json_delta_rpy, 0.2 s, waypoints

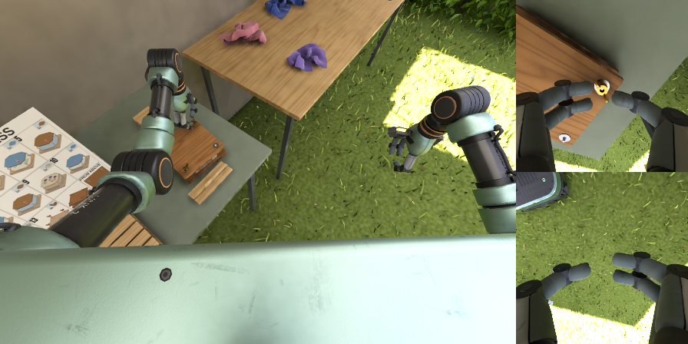R 429 -443 115, 0 0 -100, 97 -24 0, 24, tips 0 -22 129, 12 19 130, -12 20 131. L 636 229 80, 0 0 -100, 96 -28 0, 21, tips 0 20 129, 12 -18 130, -12 -18 130. Base. Camera 117 -3 683, 45 -1 -89, -3 -100 0

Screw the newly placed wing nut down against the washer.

{"right": {"position": {"x": -0.2, "y": 0.0, "z": 0.1}, "rotation": {"roll": -0.1, "pitch": 0.0, "yaw": 0.0}, "thumb": {"thumb_x": 0.0, "thumb_y": 0.1, "thumb_z": 0.0}, "index": {"index_x": 0.0, "index_y": -0.2, "index_z": -0.6}, "middle": {"middle_x": 0.0, "middle_y": -0.3, "middle_z": -0.1}}, "left": {"position": {"x": 0.3, "y": -0.2, "z": -13.3}, "rotation": {"roll": 0.1, "pitch": 0.1, "yaw": 6.7}, "thumb": {"thumb_x": 0.0, "thumb_y": -0.6, "thumb_z": 0.0}, "index": {"index_x": 0.0, "index_y": 0.6, "index_z": -0.1}, "middle": {"middle_x": 0.0, "middle_y": -0.1, "middle_z": -0.1}}}
